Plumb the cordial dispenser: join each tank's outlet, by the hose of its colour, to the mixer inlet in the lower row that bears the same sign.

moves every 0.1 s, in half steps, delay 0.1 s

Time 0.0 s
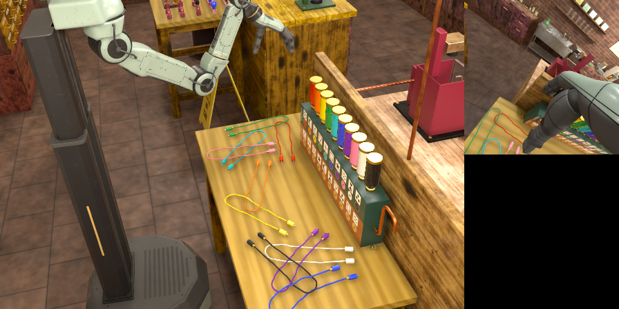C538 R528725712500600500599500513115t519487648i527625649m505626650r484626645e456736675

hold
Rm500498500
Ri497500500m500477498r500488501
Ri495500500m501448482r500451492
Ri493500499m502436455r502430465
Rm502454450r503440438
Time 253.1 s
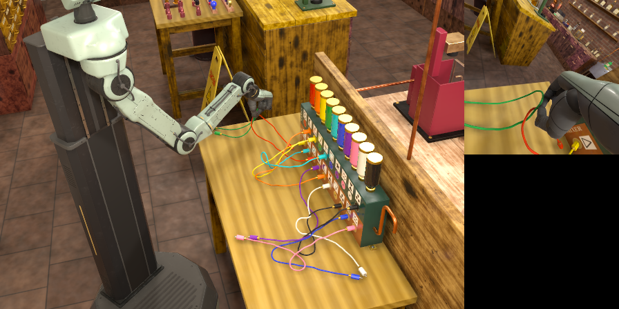C538 R511802707501600500558499582000t522547630i525563631m508555575r486552567e436769624

R454580475500462500500
R456582479500464500500
R461578480501470502500
R472566483501480502500
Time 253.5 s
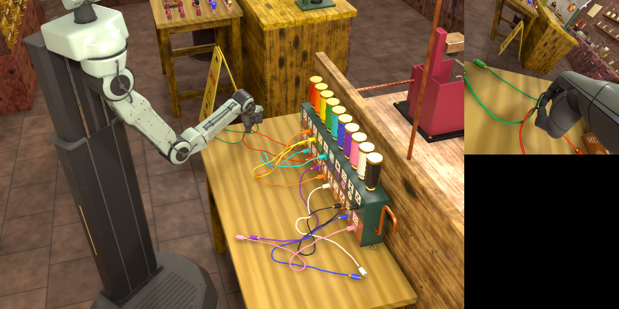C538 R501818701501600500532500595000t522547630i525563632m508555575r486552567e430774617

R481548487500486500500
R489528492500492500500t504522485i505480486
R495514496t503518489i504484490r500501499
R499506498498500501500t502514492i503488493m500500499
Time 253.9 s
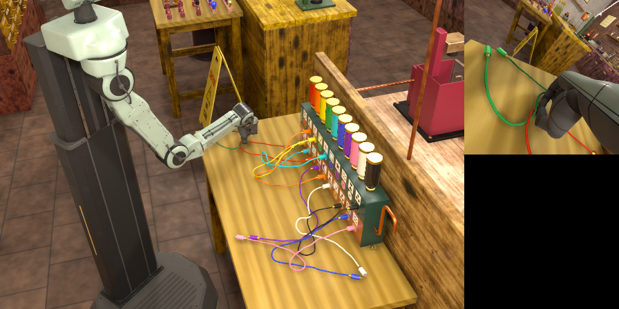C538 R496829699501600501520499598000t522547630i525563632m508555575r486552567e428775614

Rt502512492i502489493
hold
Rm500500501r500499501
Rt500513493
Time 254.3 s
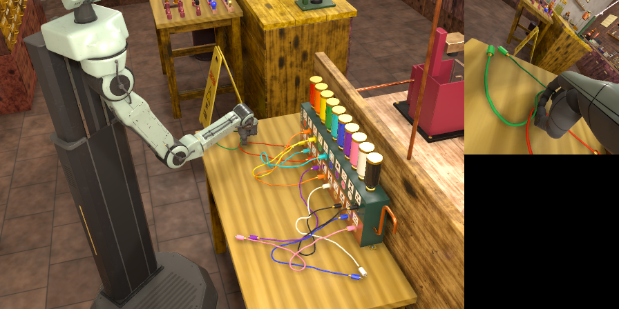C538 R496830698500600500520500598000t524547630i528563632m508555574r486553566e428775614

hold
hold
Rt499512493i497490493
Rt499505495i497496495m500499504r500499503
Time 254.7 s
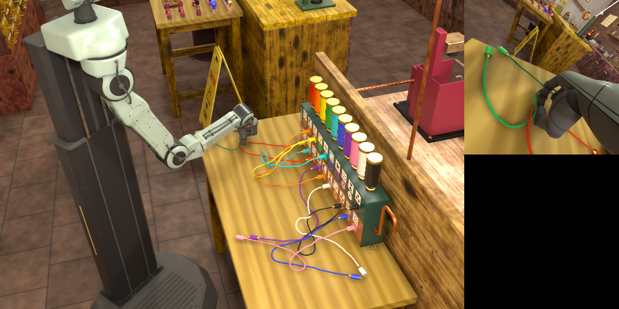C538 R496830698500600500520500598000t524547630i529563632m508555575r486552567e428775614

R499500498t500493499i497509498m500497509r500497508
Rt501485500i498517499m500496510r500498507
Rt501482502i498518501m500499509r500499507
Rt500489502i498514501m500501506r500499506
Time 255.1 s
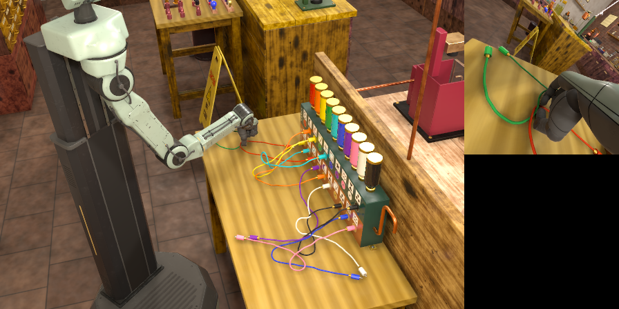C538 R496830698500600500520500598006t523538629i524575630m508551585r486549574e428775614

Rt500496499i499508500
hold
hold
R498500497i500499500
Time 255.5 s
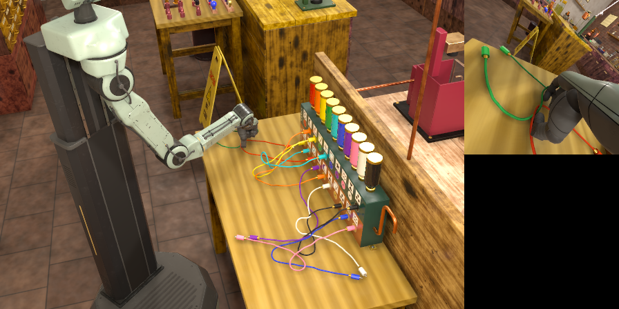C538 R496830698500600500520500598019t523531629i522586630m508552589r486548580e428775614

R499500494i500498500
R499500494i500497500
R499498494t500501500i500497500
R498498492
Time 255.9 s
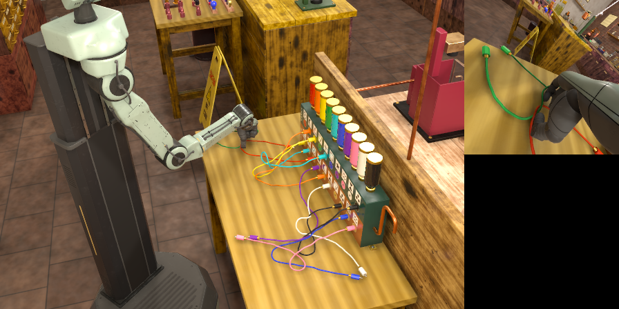C538 R496830697500600500520500598018t522531628i523584630m508552589r486548580e427776613

R499496494i500498500
R502490495
R504480495
R509466495
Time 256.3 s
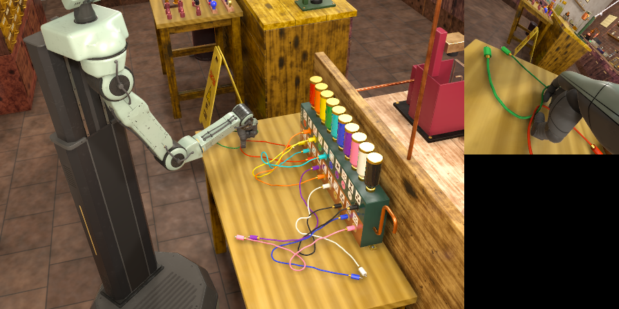C538 R496828696500600500520500598016t523532628i523582630m508552589r486548580e427776612

R511454496
R514452497
R512456498
R506472499
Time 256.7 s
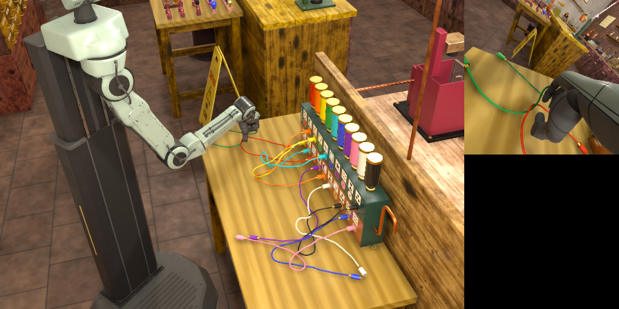C538 R499819695500600500520500598016t523532628i523581630m508552589r486548580e429775613

hold
hold
hold
hold
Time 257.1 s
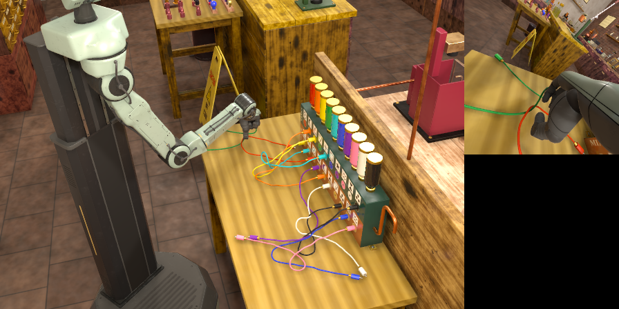C538 R499816695500600500520500598016t523532628i523581630m508552589r486548580e430775614

hold
R508488498
R519478494i500498500
R532476491500502491500i500499500
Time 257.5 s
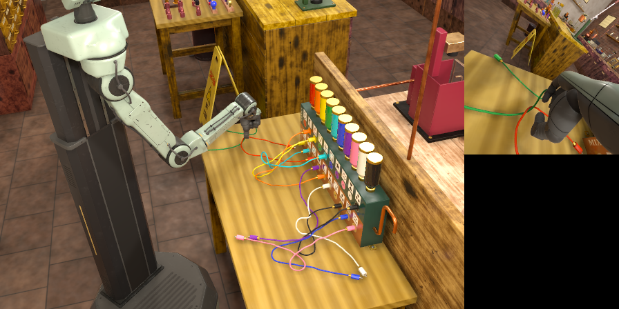C538 R500815695500600500520500598016t523532628i523581630m508552589r486548580e431775614

R542480488497506483500t500504499i501495499m500500498r500501498
R549480486493510474500t500501500i500499500m500500501r500501500
R554484486491512468500t500503499i500497499m500500499r500500499
R555492488490512466500t500499501i500501501m500500501r500500501
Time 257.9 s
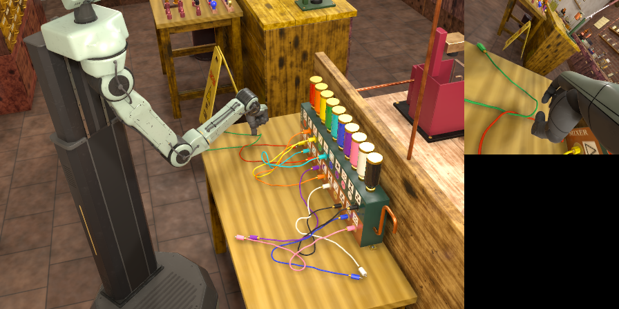C538 R511810692515599496525500597012t523534628i523578630m508552589r486549579e432774614

R558500488489514465500
R558508488488514466500r500500501
R556514489487512464500
R556518489487512464500
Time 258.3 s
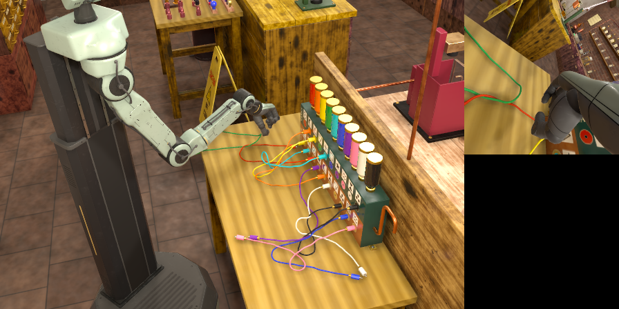C538 R525810689538591485535500594013t522533629i523579631m508552589r486549580e431774615

R553522489486514467500
R552524491486514467500
R551526492483514466500
R542526493482512469500
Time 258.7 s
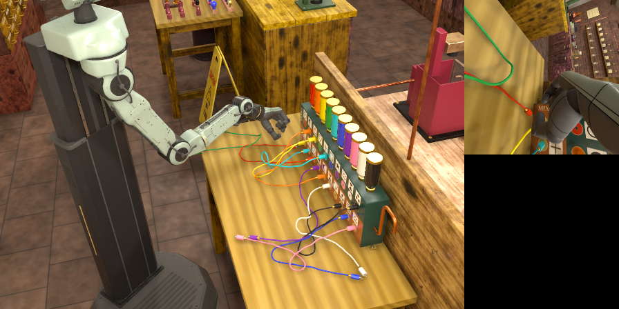C538 R538815685557577471545501589013t522533629i523579631m508552589r486549580e430774617

R534526495483510470500
R523524496485510474500
R512520500488508479500
R503514501494504485500
